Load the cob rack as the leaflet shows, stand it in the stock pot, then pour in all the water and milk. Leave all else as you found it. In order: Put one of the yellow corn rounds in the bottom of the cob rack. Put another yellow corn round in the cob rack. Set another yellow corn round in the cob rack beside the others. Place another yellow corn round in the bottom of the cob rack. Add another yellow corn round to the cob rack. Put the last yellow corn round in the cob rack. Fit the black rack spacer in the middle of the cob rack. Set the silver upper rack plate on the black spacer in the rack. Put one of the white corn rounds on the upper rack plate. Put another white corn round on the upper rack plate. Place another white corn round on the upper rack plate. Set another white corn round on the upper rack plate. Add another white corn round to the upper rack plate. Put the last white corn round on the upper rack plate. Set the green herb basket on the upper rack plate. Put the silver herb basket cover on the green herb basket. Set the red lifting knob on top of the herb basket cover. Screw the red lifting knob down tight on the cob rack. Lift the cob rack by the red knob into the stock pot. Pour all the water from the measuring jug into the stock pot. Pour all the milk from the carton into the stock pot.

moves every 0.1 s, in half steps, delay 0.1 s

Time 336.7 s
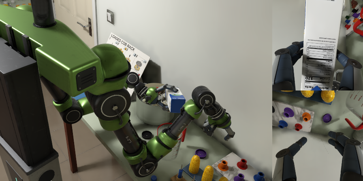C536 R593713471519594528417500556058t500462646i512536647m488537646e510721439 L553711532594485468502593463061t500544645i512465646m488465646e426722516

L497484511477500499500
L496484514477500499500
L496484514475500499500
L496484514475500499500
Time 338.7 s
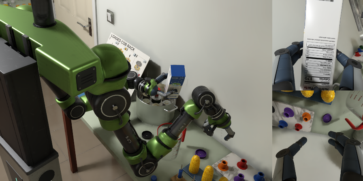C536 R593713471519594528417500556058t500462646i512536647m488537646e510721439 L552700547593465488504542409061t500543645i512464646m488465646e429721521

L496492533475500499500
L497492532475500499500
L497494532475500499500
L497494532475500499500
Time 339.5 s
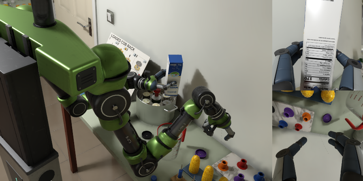C536 R593713471519594528417500556058t500462646i512536647m488537646e510721439 L552698559593463499504513401061t500543645i512464646m488464646e430719525

hold
L496496501
hold
hold
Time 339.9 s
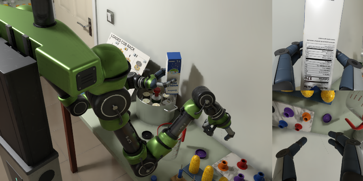C536 R593713471519594528417500556058t500462646i512536647m488537646e510721439 L552697561593462501504507400061t500543645i512464646m488464646e431719526

hold
hold
hold
hold
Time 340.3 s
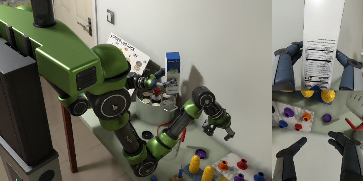C536 R593713471519594528417500556058t500462646i512536647m488537646e510721439 L552697561593462501504507400061t500543645i512464646m488464646e431719526

hold
hold
hold
hold
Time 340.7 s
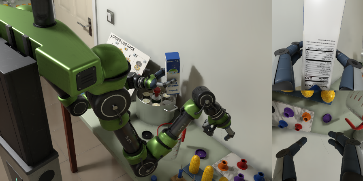C536 R593713471519594528417500556058t500462646i512536647m488537646e510721439 L552697561593462501504507400061t500543645i512464646m488464646e431719526

hold
hold
hold
hold
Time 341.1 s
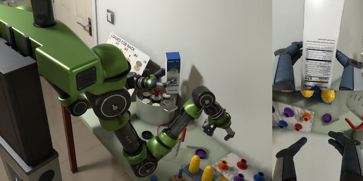C536 R593713471519594528417500556058t500462646i512536647m488537646e510721439 L552697561593462501504507400061t500543645i512464646m488464646e431719526

hold
hold
hold
hold
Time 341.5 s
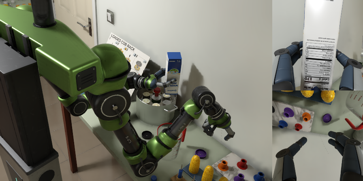C536 R593713471519594528417500556058t500462646i512536647m488537646e510721439 L552697561593462501504507400061t500543645i512464646m488464646e431719526

hold
hold
hold
hold
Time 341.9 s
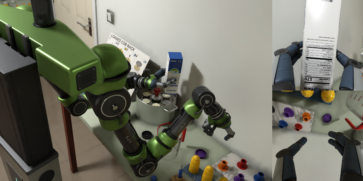C536 R593713471519594528417500556058t500462646i512536647m488537646e510721439 L552697561593462501504507400061t500543645i512464646m488464646e431719526

hold
hold
hold
hold
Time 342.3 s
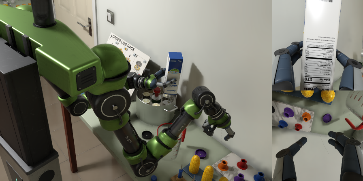C536 R593713471519594528417500556058t500462646i512536647m488537646e510721439 L552697561593462501504507400061t500543645i512464646m488464646e431719526

hold
hold
hold
hold
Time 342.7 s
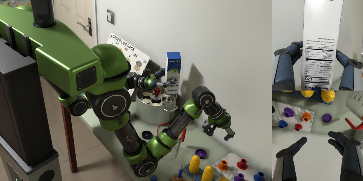C536 R593713471519594528417500556058t500462646i512536647m488537646e510721439 L552697561593462501504507400061t500543645i512464646m488464646e431719526

hold
hold
hold
hold
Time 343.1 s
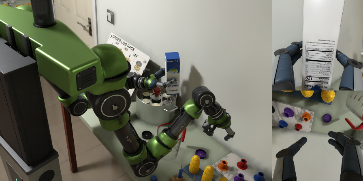C536 R593713471519594528417500556058t500462646i512536647m488537646e510721439 L552697561593462501504507400061t500543645i512464646m488464646e431719526

hold
hold
hold
hold
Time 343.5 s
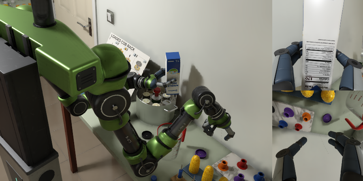C536 R593713471519594528417500556058t500462646i512536647m488537646e510721439 L552697561593462501504507400061t500543645i512464646m488464646e431719526

hold
hold
hold
hold
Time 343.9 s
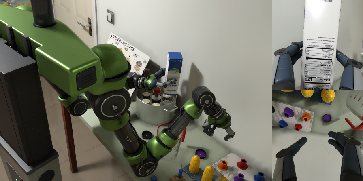C536 R593713471519594528417500556058t500462646i512536647m488537646e510721439 L552697561593462501504507400061t500543645i512464646m488464646e431719526

hold
hold
hold
hold
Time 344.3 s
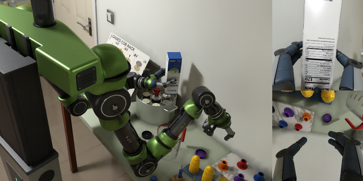C536 R593713471519594528417500556058t500462646i512536647m488537646e510721439 L552697561593462501504507400061t500543645i512464646m488464646e431719526

hold
hold
hold
hold
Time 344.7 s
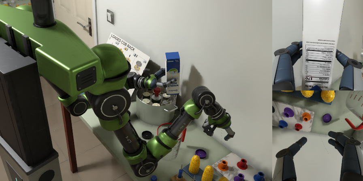C536 R593713471519594528417500556058t500462646i512536647m488537646e510721439 L552697561593462501504507400061t500543645i512464646m488464646e431719526

hold
hold
hold
hold
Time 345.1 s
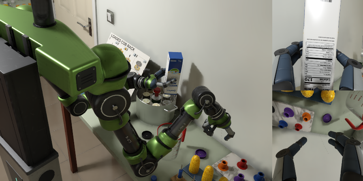C536 R593713471519594528417500556058t500462646i512536647m488537646e510721439 L552697561593462501504507400061t500543645i512464646m488464646e431719526

hold
hold
hold
hold
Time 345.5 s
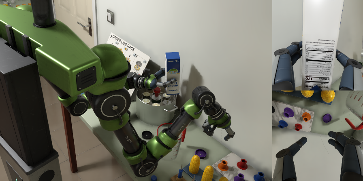C536 R593713471519594528417500556058t500462646i512536647m488537646e510721439 L552697561593462501504507400061t500543645i512464646m488464646e431719526

hold
hold
hold
hold
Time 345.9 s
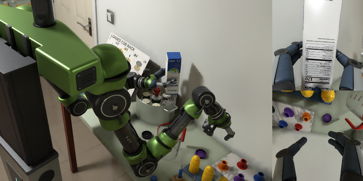C536 R593713471519594528417500556058t500462646i512536647m488537646e510721439 L552697561593462501504507400061t500543645i512464646m488464646e431719526

hold
hold
hold
hold
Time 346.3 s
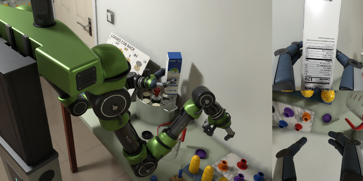C536 R593713471519594528417500556058t500462646i512536647m488537646e510721439 L552697561593462501504507400061t500543645i512464646m488464646e431719526

hold
hold
hold
hold
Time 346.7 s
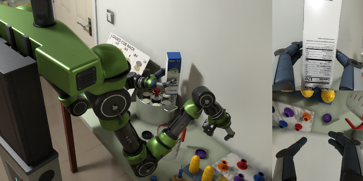C536 R593713471519594528417500556058t500462646i512536647m488537646e510721439 L552697561593462501504507400061t500543645i512464646m488464646e431719526

hold
hold
hold
hold
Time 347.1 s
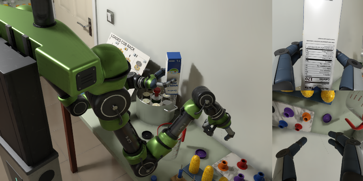C536 R593713471519594528417500556058t500462646i512536647m488537646e510721439 L552697561593462501504507400061t500543645i512464646m488464646e431719526

hold
hold
hold
hold
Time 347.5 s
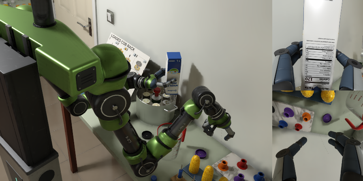C536 R593713471519594528417500556058t500462646i512536647m488537646e510721439 L552697561593462501504507400061t500543645i512464646m488464646e431719526

hold
hold
hold
hold
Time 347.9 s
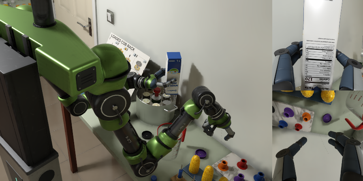C536 R593713471519594528417500556058t500462646i512536647m488537646e510721439 L552697561593462501504507400061t500543645i512464646m488464646e431719526

hold
hold
hold
hold
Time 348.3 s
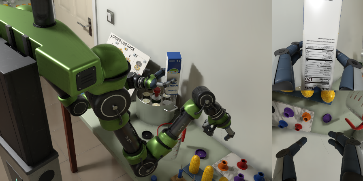C536 R593713471519594528417500556058t500462646i512536647m488537646e510721439 L552697561593462501504507400061t500543645i512464646m488464646e431719526

hold
hold
hold
hold
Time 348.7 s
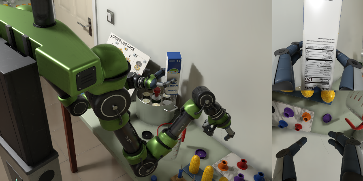C536 R593713471519594528417500556058t500462646i512536647m488537646e510721439 L552697561593462501504507400061t500543645i512464646m488464646e431719526

hold
hold
hold
hold
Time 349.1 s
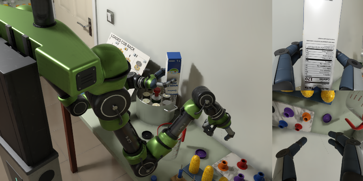C536 R593713471519594528417500556058t500462646i512536647m488537646e510721439 L552697561593462501504507400061t500543645i512464646m488464646e431719526

hold
hold
hold
hold
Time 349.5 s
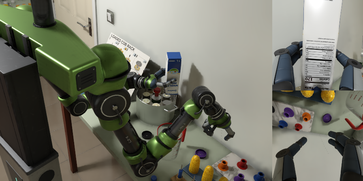C536 R593713471519594528417500556058t500462646i512536647m488537646e510721439 L552697561593462501504507400061t500543645i512464646m488464646e431719526

hold
hold
hold
hold
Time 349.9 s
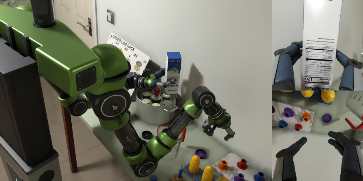C536 R593713471519594528417500556058t500462646i512536647m488537646e510721439 L552697561593462501504507400061t500543645i512464646m488464646e431719526

hold
hold
hold
hold
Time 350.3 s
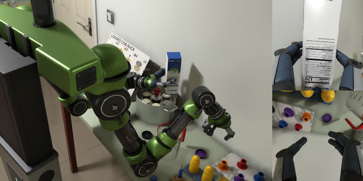C536 R593713471519594528417500556058t500462646i512536647m488537646e510721439 L552697561593462501504507400061t500543645i512464646m488464646e431719526

hold
hold
hold
hold
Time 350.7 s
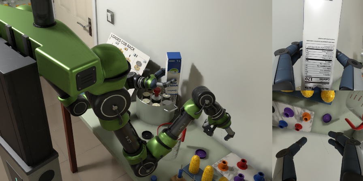C536 R593713471519594528417500556058t500462646i512536647m488537646e510721439 L552697561593462501504507400061t500543645i512464646m488464646e431719526

hold
hold
hold
hold
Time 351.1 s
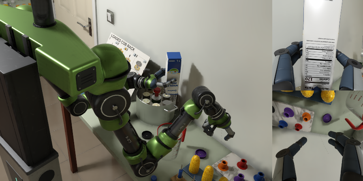C536 R593713471519594528417500556058t500462646i512536647m488537646e510721439 L552697561593462501504507400061t500543645i512464646m488464646e431719526

hold
hold
hold
hold
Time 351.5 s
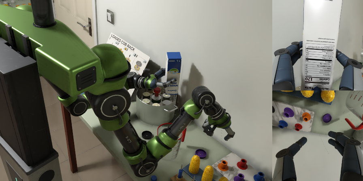C536 R593713471519594528417500556058t500462646i512536647m488537646e510721439 L552697561593462501504507400061t500543645i512464646m488464646e431719526

hold
hold
hold
hold
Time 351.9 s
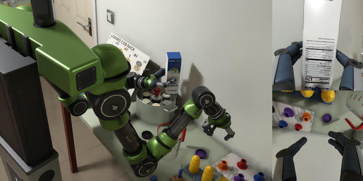C536 R593713471519594528417500556058t500462646i512536647m488537646e510721439 L552697561593462501504507400061t500543645i512464646m488464646e431719526

hold
hold
hold
hold
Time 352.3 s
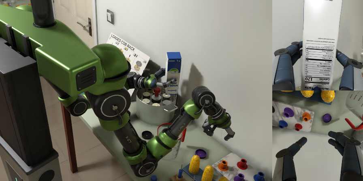C536 R593713471519594528417500556058t500462646i512536647m488537646e510721439 L552697561593462501504507400061t500543645i512464646m488464646e431719526

hold
hold
hold
hold
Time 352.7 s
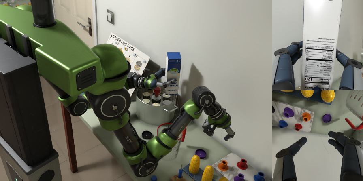C536 R593713471519594528417500556058t500462646i512536647m488537646e510721439 L552697561593462501504507400061t500543645i512464646m488464646e431719526

hold
hold
hold
hold
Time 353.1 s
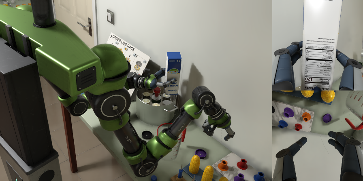C536 R593713471519594528417500556058t500462646i512536647m488537646e510721439 L552697561593462501504507400061t500543645i512464646m488464646e431719526

hold
hold
hold
hold
